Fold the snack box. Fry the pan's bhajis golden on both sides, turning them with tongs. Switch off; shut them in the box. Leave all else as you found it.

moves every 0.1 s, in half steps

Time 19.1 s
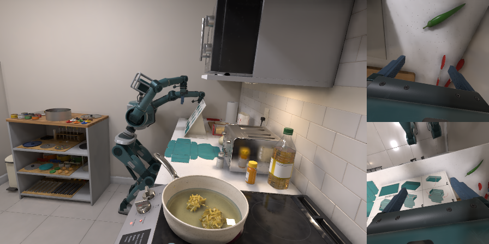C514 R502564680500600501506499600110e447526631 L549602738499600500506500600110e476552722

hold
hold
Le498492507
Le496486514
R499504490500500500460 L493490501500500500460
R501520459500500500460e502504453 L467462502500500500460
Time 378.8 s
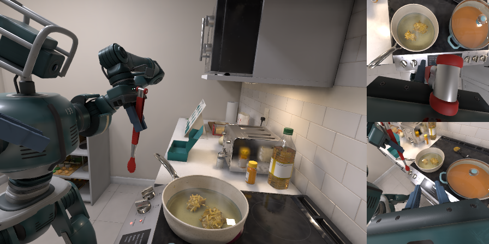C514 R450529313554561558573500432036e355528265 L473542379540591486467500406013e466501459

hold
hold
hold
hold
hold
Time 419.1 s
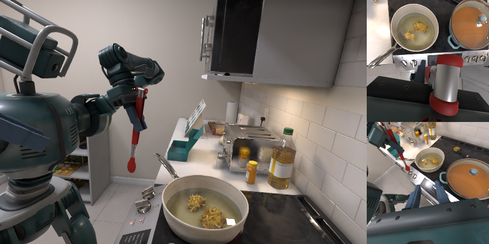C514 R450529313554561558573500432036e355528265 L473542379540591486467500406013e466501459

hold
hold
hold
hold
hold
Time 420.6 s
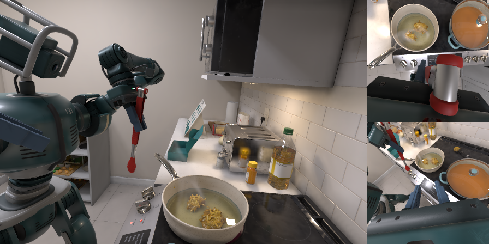C514 R450529313554561558573500432036e355528265 L473542379540591486467500406013e466501459

hold
hold
hold
hold
hold
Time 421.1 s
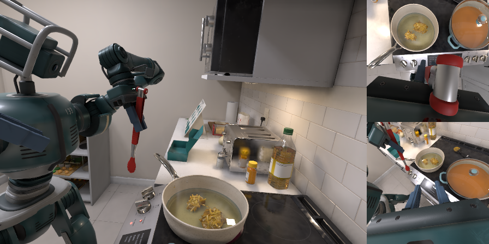C514 R450529313554561558573500432036e355528265 L473542379540591486467500406013e466501459

hold
hold
hold
hold
hold
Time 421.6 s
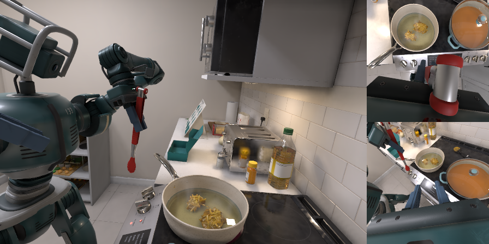C514 R450529313554561558573500432036e355528265 L473542379540591486467500406013e466501459

hold
hold
hold
hold
hold
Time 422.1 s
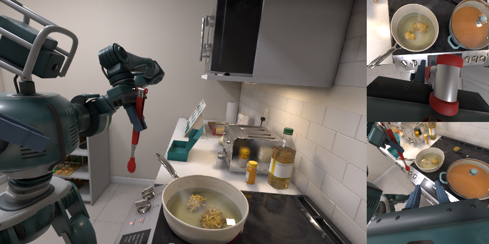C514 R450529313554561558573500432036e355528265 L473542379540591486467500406013e466501459

hold
hold
hold
hold
hold
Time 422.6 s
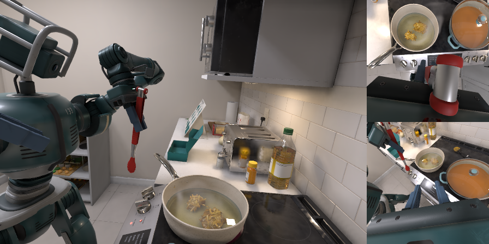C514 R450529313554561558573500432036e355528265 L473542379540591486467500406013e466501459

hold
hold
hold
hold
hold
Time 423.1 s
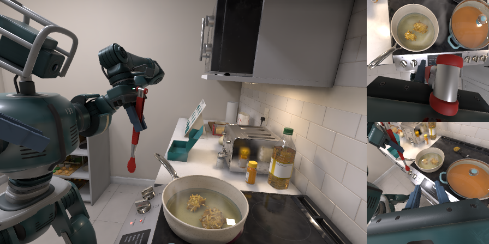C514 R450529313554561558573500432036e355528265 L473542379540591486467500406013e466501459

hold
hold
hold
hold
hold
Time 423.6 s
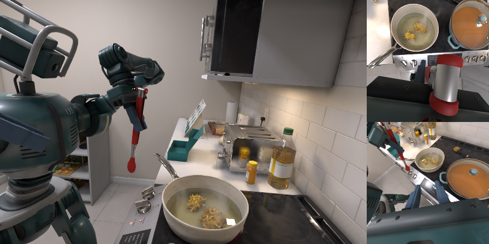C514 R450529313554561558573500432036e355528265 L473542379540591486467500406013e466501459

hold
hold
hold
hold
hold
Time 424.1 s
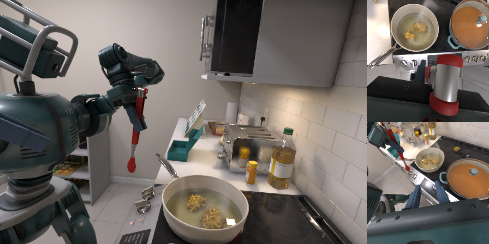C514 R450529313554561558573500432036e355528265 L473542379540591486467500406013e466501459

hold
hold
hold
hold
hold
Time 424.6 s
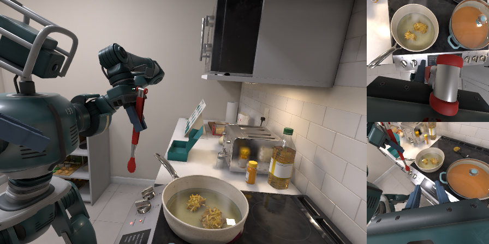C514 R450529313554561558573500432036e355528265 L473542379540591486467500406013e466501459

hold
hold
hold
hold
hold
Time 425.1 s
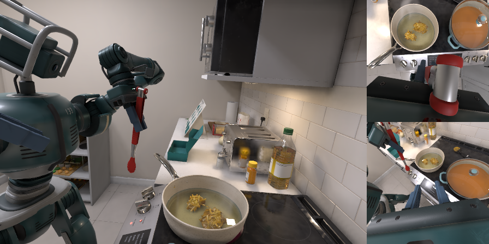C514 R450529313554561558573500432036e355528265 L473542379540591486467500406013e466501459

hold
hold
hold
hold
hold
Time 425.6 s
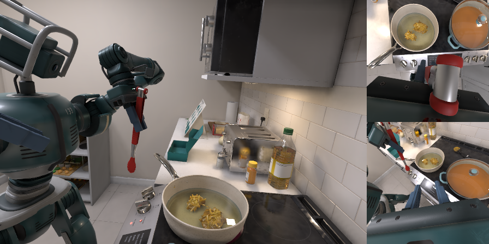C514 R450529313554561558573500432036e355528265 L473542379540591486467500406013e466501459

hold
hold
hold
hold
hold
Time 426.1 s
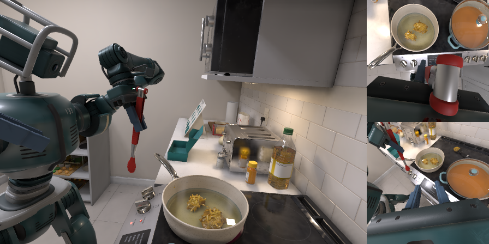C514 R450529313554561558573500432036e355528265 L473542379540591486467500406013e466501459

hold
hold
hold
hold
hold
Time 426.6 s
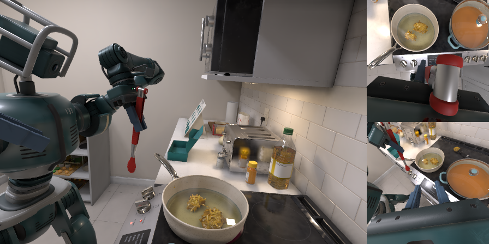C514 R450529313554561558573500432036e355528265 L473542379540591486467500406013e466501459

hold
hold
hold
hold
hold
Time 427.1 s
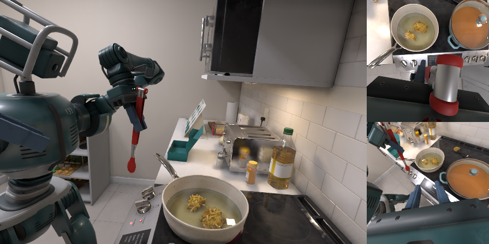C514 R450529313554561558573500432036e355528265 L473542379540591486467500406013e466501459

hold
hold
hold
hold
hold
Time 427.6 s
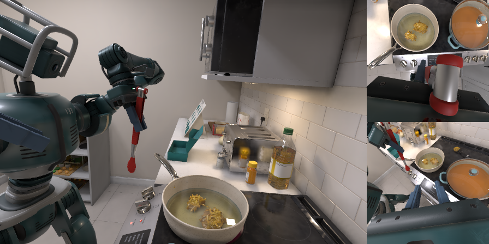C514 R450529313554561558573500432036e355528265 L473542379540591486467500406013e466501459

hold
hold
hold
hold
hold
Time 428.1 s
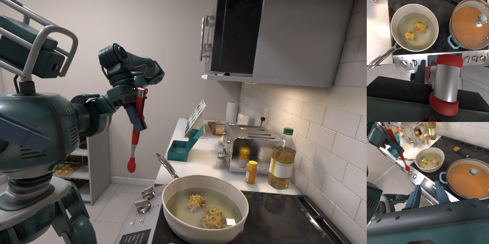C514 R450529313554561558573500432036e355528265 L473542379540591486467500406013e466501459

hold
hold
hold
hold
hold
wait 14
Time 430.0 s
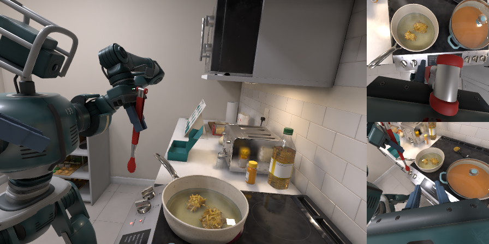C514 R450529313554561558573500432036e355528265 L473542379540591486467500406013e466501459

hold
hold
hold
hold
hold
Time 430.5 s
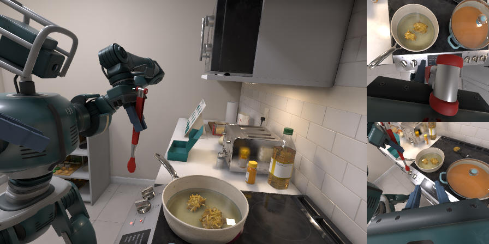C514 R450529313554561558573500432036e355528265 L473542379540591486467500406013e466501459

hold
hold
hold
hold
hold
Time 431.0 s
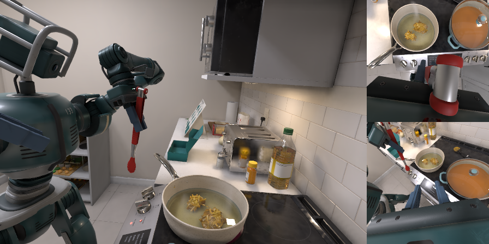C514 R450529313554561558573500432036e355528265 L473542379540591486467500406013e466501459

hold
hold
hold
hold
hold
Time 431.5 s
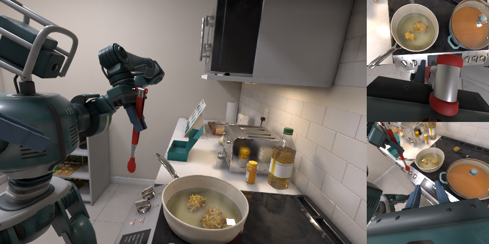C514 R450529313554561558573500432036e355528265 L473542379540591486467500406013e466501459

hold
hold
hold
hold
hold
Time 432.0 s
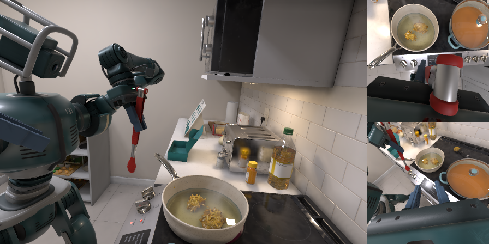C514 R450529313554561558573500432036e355528265 L473542379540591486467500406013e466501459

hold
hold
hold
hold
hold
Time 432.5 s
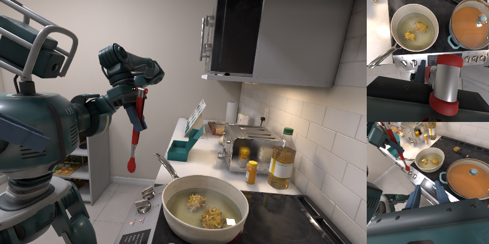C514 R450529313554561558573500432036e355528265 L473542379540591486467500406013e466501459

hold
hold
hold
hold
hold
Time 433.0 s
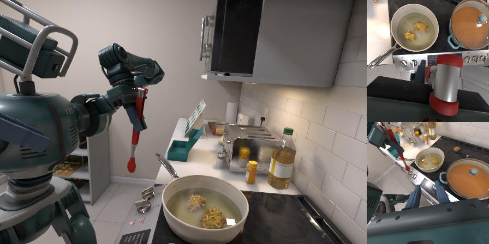C514 R450529313554561558573500432036e355528265 L473542379540591486467500406013e466501459

hold
hold
hold
hold
hold
